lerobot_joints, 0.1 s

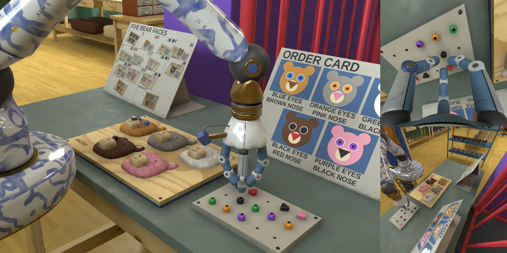R joints 48 40 4 94 -4 46 -78, 420 -353 65, 0 0 -100, 80 60 0, 18, tips 0 -17 147, 15 9 146, -15 9 146. Torso joints 579. Base. Camera -158 -793 488, 64 66 -38, 72 -69 0
{"j1.pos": 47.5, "j2.pos": 40.2, "j3.pos": 4.3, "j4.pos": 93.6, "j5.pos": -4.1, "j6.pos": 46.3, "j7.pos": -78.2, "grip.pos": 13, "thumb_x.pos": 0.0, "thumb_y.pos": -17.2, "thumb_z.pos": 146.6, "index_x.pos": 14.7, "index_y.pos": 8.8, "index_z.pos": 146.3, "middle_x.pos": -14.7, "middle_y.pos": 8.7, "middle_z.pos": 146.5, "t1.pos": 579.2, "forward.pos": 0.0, "left.pos": 0.0, "turn_left.pos": 0.0}

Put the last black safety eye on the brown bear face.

{"j1.pos": 47.4, "j2.pos": 41.5, "j3.pos": 4.2, "j4.pos": 94.1, "j5.pos": -4.2, "j6.pos": 44.5, "j7.pos": -78.0, "grip.pos": 13, "thumb_x.pos": 0.0, "thumb_y.pos": -17.3, "thumb_z.pos": 146.6, "index_x.pos": 14.9, "index_y.pos": 9.0, "index_z.pos": 146.3, "middle_x.pos": -14.8, "middle_y.pos": 8.8, "middle_z.pos": 146.4, "t1.pos": 579.1, "forward.pos": 0.0, "left.pos": 0.0, "turn_left.pos": 0.0}
